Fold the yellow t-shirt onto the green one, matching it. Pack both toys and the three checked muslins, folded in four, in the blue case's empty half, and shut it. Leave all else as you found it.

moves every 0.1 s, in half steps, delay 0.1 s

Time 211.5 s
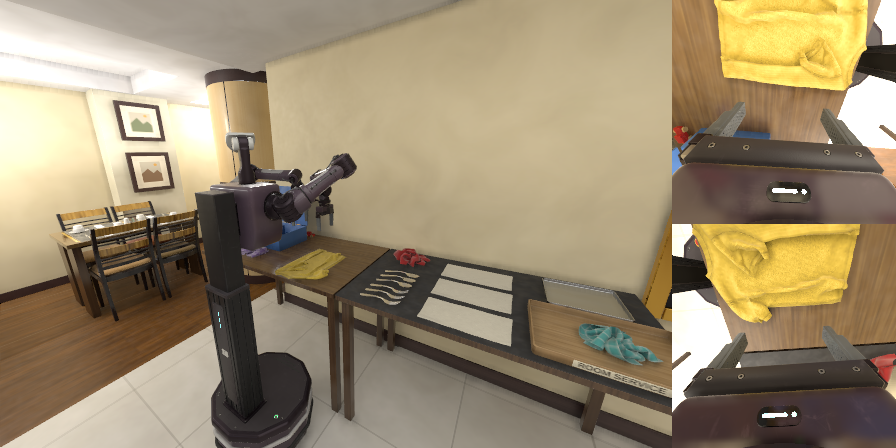C515 R479601602500600500555500583110e504512534 L439601632500600500445500417110e366523639

hold
R499502496500496500494 L498498500
R498516488500484500500 L494498503
R498532482500472500488 L491498507e496492497
R499538478500468500500 L490498511e495486495
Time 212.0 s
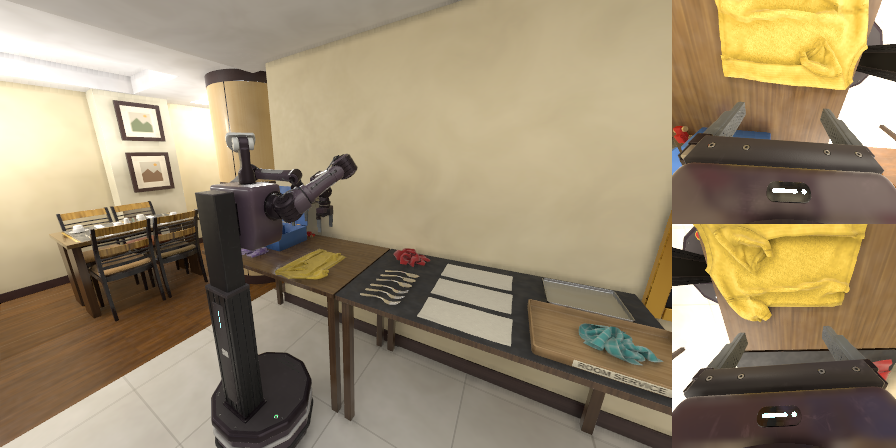C515 R479605600500600500545500589109e505513534 L438601633500600500445500417110e365522639

R499538478502466500483 L490498511e495486495
R499538478500466500500 L490500511e495488495
R499536478500466500494 L488500511e495490495
R499536480500466500500 L488498511e497490495
R499536478500468500493 L490498511e497490495
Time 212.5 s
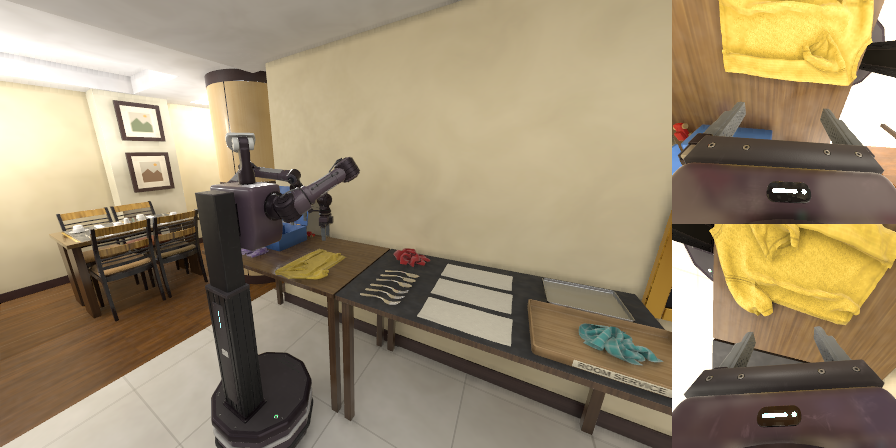C515 R480616595500600500513500599086e508516532 L436601637500600500445500417110e363518637

R499538478502468500500 L490500511e497490495
R499538478500466500494e512522502 L491498509e497490495
R499538480500466500500e512526504 L491498509e499490496
R497538479500468500494e512528502 L488498511e499490496
R499536478500468498500e512526500 L488498511e499490496
